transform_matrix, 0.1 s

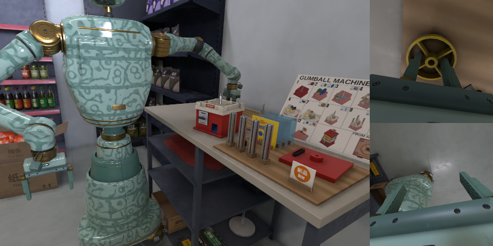R 359 -293 706, 0 0 -100, 0 -100 0, 110. L 139 692 848, 0 0 -100, 100 -5 0, 41. Base. Camera 1113 -237 1143, -82 50 -29, 52 86 3
right matrix: 1.000 0.000 -0.001 0.359 0.000 -1.000 0.000 -0.293 -0.001 0.000 -1.000 0.706; gripper: 0.110
left matrix: 0.048 0.999 -0.004 0.139 0.999 -0.048 -0.001 0.692 -0.001 -0.003 -1.000 0.848; gripper: 0.041
base: 0.000 0.000 0.000

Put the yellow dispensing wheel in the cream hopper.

right matrix: 1.000 0.000 0.000 0.359 0.000 -1.000 0.000 -0.293 0.000 0.000 -1.000 0.706
left matrix: 0.048 0.999 -0.004 0.140 0.999 -0.048 -0.001 0.692 -0.001 -0.004 -1.000 0.847; gripper: 0.001
